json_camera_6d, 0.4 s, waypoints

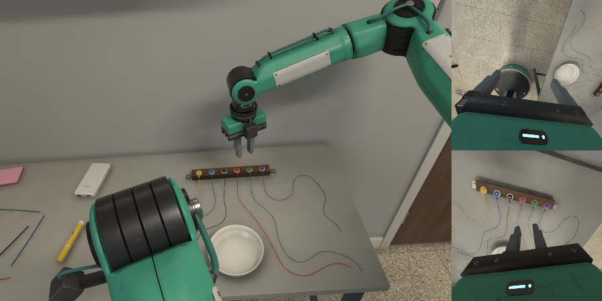R 53 1 865, 6 74 67, 90 -33 29, 26. L -57 220 401, 6 75 66, -4 -66 75, 110. Camera 722, -6 -75 -66
{"right": {"position": [0.053, 0.001, 0.865], "rotation": [-0.435, -0.581, 0.688, 0.899, -0.329, 0.291], "gripper": 0.026}, "left": {"position": [-0.057, 0.220, 0.401], "rotation": [-0.998, 0.069, 0.011, -0.037, -0.661, 0.749], "gripper": 0.110}}

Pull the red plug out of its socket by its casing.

{"right": {"position": [0.036, 0.032, 0.915], "rotation": [-0.032, -0.665, 0.746, 0.998, -0.063, -0.013], "gripper": 0.026}, "left": {"position": [-0.057, 0.220, 0.401], "rotation": [-0.998, 0.068, 0.010, -0.038, -0.662, 0.749], "gripper": 0.110}}
